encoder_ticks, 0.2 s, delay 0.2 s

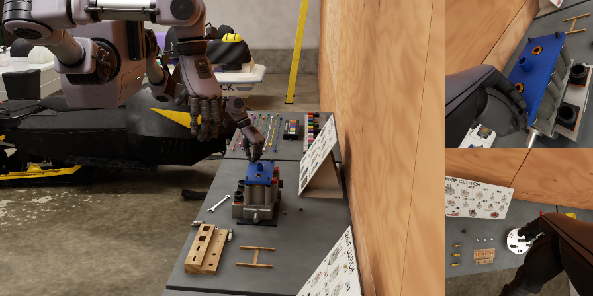R joints 1 118 97 -71 82 -137, 377 -456 1452, -40 23 -89, 71 -54 -46, 96, tips 15 -12 123, 26 105 124, 5 106 125, -16 106 122, -40 102 103. L joints -7 50 83 80 -54 -56, 402 517 990, 0 1 -100, -79 62 1, 5, tips 16 -35 123, 21 -56 125, 5 -53 125, -12 -43 56, -28 -40 51. Torso joints 698. Base. Camera 605 -1488 1753, -15 93 -33, 99 15 -2
2056,3394,3154,1245,2981,485,96,15,-12,123,26,105,124,5,106,125,-16,106,122,-40,102,103,1974,2614,2990,2963,1429,1408,5,16,-35,123,21,-56,125,5,-53,125,-12,-43,56,-28,-40,51,698,0,0,2048

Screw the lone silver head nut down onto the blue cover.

2055,3394,3154,1246,2980,485,96,15,-12,123,26,105,124,5,106,125,-16,106,122,-40,102,103,2308,2495,2639,2840,943,757,0,15,-42,121,21,-53,124,5,-50,123,-12,-42,56,-27,-40,51,697,0,0,2048
